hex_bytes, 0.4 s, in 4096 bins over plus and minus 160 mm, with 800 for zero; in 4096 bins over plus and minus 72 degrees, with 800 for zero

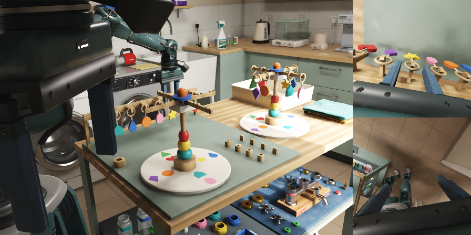R -94 135 247, 0 100 0, -23 0 -97, 110. L -42 381 1305, 0 100 0, -81 0 -59, 48. Base. Camera 1372, -2 34 94, 100 5 0

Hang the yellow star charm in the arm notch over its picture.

8008008008008008000008028028968008008008F4800800800
